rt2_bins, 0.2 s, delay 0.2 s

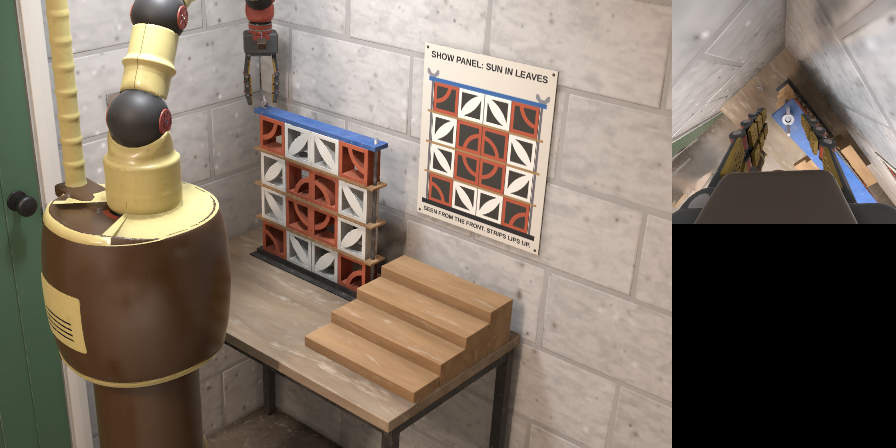R 645 376 486, 0 0 -100, 84 -54 0, 56. Base. Camera -917 -1638 1255, 61 67 -41, 74 -67 1

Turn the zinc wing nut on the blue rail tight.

0 110 137 128 128 128 128 147 128 128 128
